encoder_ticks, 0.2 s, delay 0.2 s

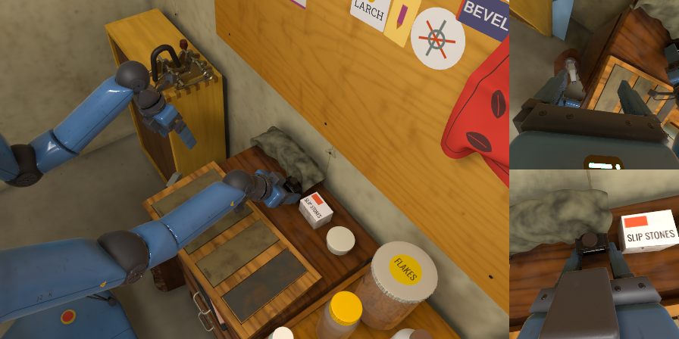R joints -14 36 42 -18 -34 25, 775 -82 30, 73 0 -68, 0 -100 0, 51. L joints -1 17 102 8 -101 -157, 584 174 127, 30 -14 -94, 29 -93 23, 94. Torso joints 589. Camera 324 -535 946, 36 49 -79, 82 -57 2
1888,2460,2531,1839,1661,2333,51,2033,2245,3208,2138,893,262,94,589

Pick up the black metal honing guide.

1888,2422,2636,1866,1597,2292,42,2025,2226,3236,2196,915,495,54,589
